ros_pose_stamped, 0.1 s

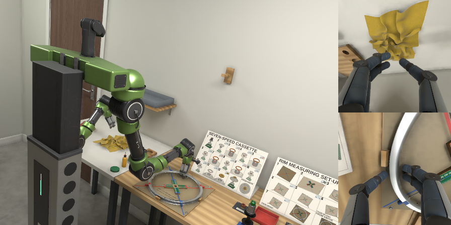R 625 -281 17, 0 0 -100, -98 -22 0, 31, tips 0 -24 145, 12 25 147, -12 24 147. L 543 341 153, 36 -11 -93, 31 95 0, 18, tips 0 18 145, 12 -17 147, -12 -17 147. Base. Camera -751 -993 914, 79 52 -31, 59 -80 16
right_pose: {position: {x: 0.6248, y: -0.2810, z: 0.0171}, orientation: {x: 0.780, y: -0.626, z: 0.000, w: 0.002}}
right_gripper: {position: 0.0312}
right_thumb: {thumb_x: 0.0000, thumb_y: -0.0240, thumb_z: 0.1454}
right_index: {index_x: 0.0115, index_y: 0.0246, index_z: 0.1471}
right_middle: {middle_x: -0.0115, middle_y: 0.0241, middle_z: 0.1470}
left_pose: {position: {x: 0.5426, y: 0.3413, z: 0.1528}, orientation: {x: 0.153, y: 0.969, z: -0.029, w: 0.191}}
left_gripper: {position: 0.0183}
left_thumb: {thumb_x: 0.0000, thumb_y: 0.0185, thumb_z: 0.1453}
left_index: {index_x: 0.0115, index_y: -0.0169, index_z: 0.1466}
left_middle: {middle_x: -0.0115, middle_y: -0.0169, middle_z: 0.1465}
base: {forward: 0.0000, left: 0.0000, turn_left: 0.000}

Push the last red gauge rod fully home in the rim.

right_pose: {position: {x: 0.6258, y: -0.2809, z: 0.0143}, orientation: {x: 0.780, y: -0.626, z: 0.000, w: 0.001}}
right_gripper: {position: 0.0211}
right_thumb: {thumb_x: 0.0000, thumb_y: -0.0190, thumb_z: 0.1454}
right_index: {index_x: 0.0115, index_y: 0.0186, index_z: 0.1471}
right_middle: {middle_x: -0.0115, middle_y: 0.0189, middle_z: 0.1470}
left_pose: {position: {x: 0.5431, y: 0.3411, z: 0.1528}, orientation: {x: 0.153, y: 0.969, z: -0.028, w: 0.190}}
left_thumb: {thumb_x: 0.0000, thumb_y: 0.0178, thumb_z: 0.1453}
left_index: {index_x: 0.0115, index_y: -0.0163, index_z: 0.1467}
left_middle: {middle_x: -0.0115, middle_y: -0.0172, middle_z: 0.1464}
base: {forward: -0.0001, left: -0.0001, turn_left: 0.000}
